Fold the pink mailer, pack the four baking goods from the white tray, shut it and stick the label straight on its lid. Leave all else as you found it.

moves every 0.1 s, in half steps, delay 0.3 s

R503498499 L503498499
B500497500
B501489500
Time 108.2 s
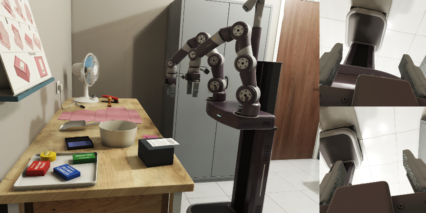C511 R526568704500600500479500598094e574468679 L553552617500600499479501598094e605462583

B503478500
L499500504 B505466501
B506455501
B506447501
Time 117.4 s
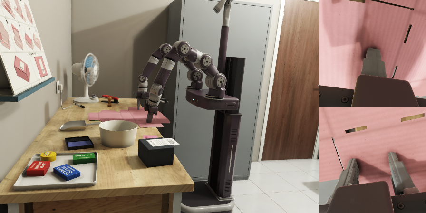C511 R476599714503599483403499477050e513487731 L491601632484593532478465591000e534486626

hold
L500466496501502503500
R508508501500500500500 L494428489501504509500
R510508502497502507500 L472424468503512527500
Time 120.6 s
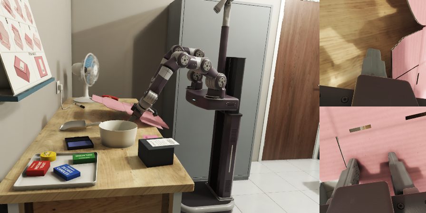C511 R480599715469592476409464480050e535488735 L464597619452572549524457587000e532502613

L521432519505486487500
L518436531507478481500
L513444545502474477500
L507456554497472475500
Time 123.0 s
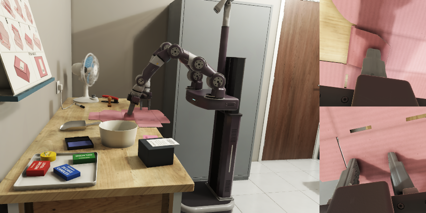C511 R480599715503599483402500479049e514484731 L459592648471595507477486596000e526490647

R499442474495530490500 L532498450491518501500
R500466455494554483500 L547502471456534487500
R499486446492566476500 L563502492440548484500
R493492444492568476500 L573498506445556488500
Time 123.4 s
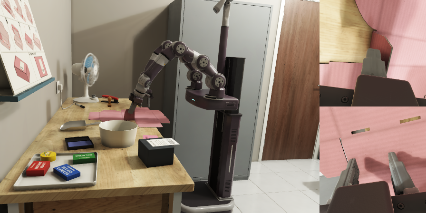C511 R479592713504598482401501483050e517481731 L462588635463590524480468593000e531486634

R494494442492568476500 L593496525460564493500
R495492440491568477500 L609494539474568496500
R495492440490570477500 L616494549481572499500
R494492442490568477500 L611498551483574500500
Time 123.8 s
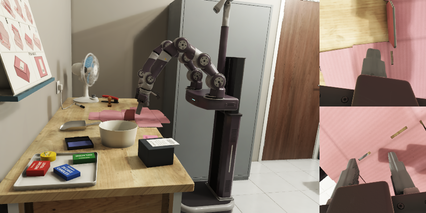C511 R478589701511596473408520534050e516482727 L478589634475597498519507598000e537478641

R492494448493560480500 L594502551484570502500
R494494455494552483500 L578504547486562503500
R495496457494550483500 L575506546485558505500
R495498447492554482500 L588512551486560510500
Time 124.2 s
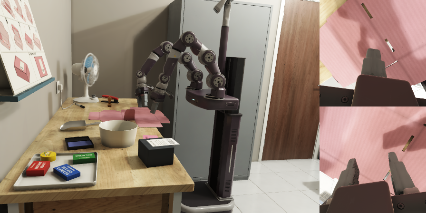C511 R477588690511592463434534567050e515483725 L498588642474596498559518579000e545471645

R495504434494552483500e497506486 L601518556487558512500e527504531
R501514425495536490500e494508481 L606526553491548512500e530518533
R506524429498516495500 L597530543495534509500
R506518455e493518474 L561520525498518506500e521522519
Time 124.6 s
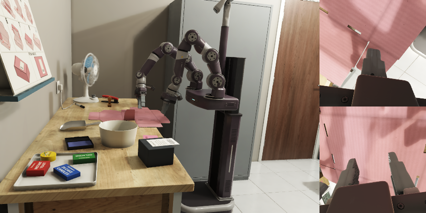C511 R475588678507589455473545585050e514485720 L518591653467594501586530541000e552468651

R502506484e494506489 Le518510505
hold
hold
R502500501 L501500503
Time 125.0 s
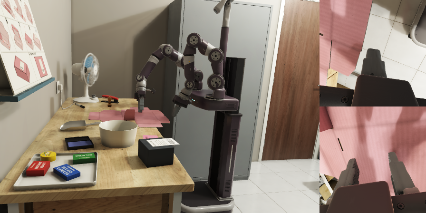C511 R475591668506588454480547586050e513488714 L531595659462593504590536526000e557472656

hold
R503498499
R504496500
hold
R502498501
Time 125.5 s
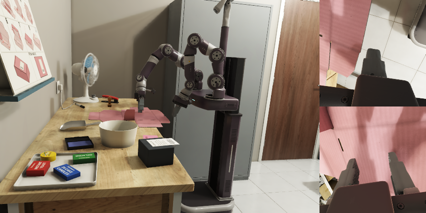C511 R475591668506588453480547586050e513488714 L531595659463593504590535526000e557472656

hold
R502500501500500500460
R501500503500502500460 L497514501
R502504507500502500460 L490536505500502500500
R502518507500502500479 L483552504
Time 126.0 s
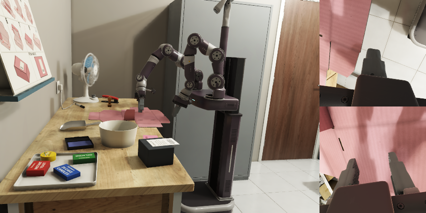C511 R476591668506588453480547586050e513488714 L531595659463593504590535526000e557472656

R500540504 L479554505500502500500
R501544503 L478536500
R502536501 L477508498
R504520501 L481474495
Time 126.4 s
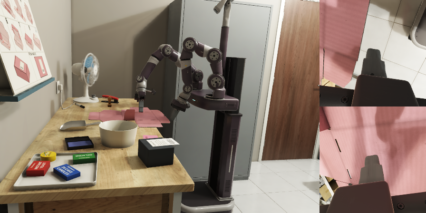C511 R476594669506588453481547586000e513489714 L528603660463593504590535526000e550478657

R504514501 L484446496
L481434495499500497500
L469434492497500490500
L462444492496502488500
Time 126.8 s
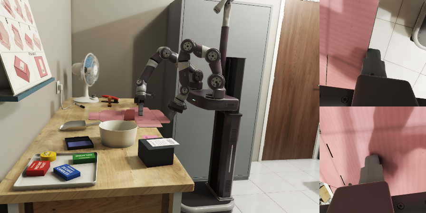C511 R475599669505588453480547586000e510493713 L524602659463593505590535525000e549478655

L458460493496502488500
Re499508497 L456470492498500489500e484480496
L455478494499500491500
L464490495498500493500
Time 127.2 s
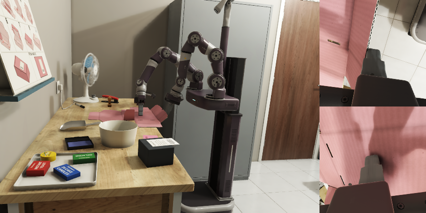C511 R475599669505588453481547586000e510493713 L518590657472596502594527523000e556469653

L470498499500500494500
L473498498500500494500
L471496493498500495500
L467498492496500494500
